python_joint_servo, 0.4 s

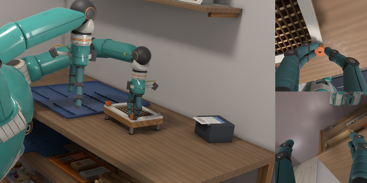R joints 67 143 2 108 -31 109 122, 292 -329 269, 0 0 -100, 0 100 0, 126, tips 0 -75 146, 12 74 147, -12 74 147. L joints 139 52 -85 82 -69 94 -23, 558 76 82, -1 0 -100, 10 -100 0, 14, tips 0 15 145, 12 -13 146, -12 -18 147. Torso joints 306. Base. Camera 177 -1576 637, 22 94 -26, 97 -20 11
right.servo_j([1.171, 2.488, 0.036, 1.883, -0.550, 1.895, 2.127])
right.gripper.move(0.126)
right.move_thumb(0.000, -0.075, 0.146)
right.move_index(0.012, 0.074, 0.147)
right.move_middle(-0.012, 0.074, 0.147)
left.servo_j([2.419, 0.904, -1.481, 1.440, -1.213, 1.641, -0.410])
left.gripper.move(0.014)
left.move_thumb(0.000, 0.015, 0.145)
left.move_index(0.012, -0.013, 0.146)
left.move_middle(-0.012, -0.018, 0.147)
torso.move(0.306)
base.move(0.000, 0.000, 0.000)

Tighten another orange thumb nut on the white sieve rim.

right.servo_j([1.171, 2.488, 0.036, 1.885, -0.550, 1.894, 2.127])
left.servo_j([2.371, 0.905, -1.403, 1.459, -1.263, 1.682, -1.217])
left.gripper.move(0.000)
left.move_thumb(0.000, -0.008, 0.134)
left.move_index(0.012, 0.001, 0.140)
left.move_middle(-0.012, 0.004, 0.138)
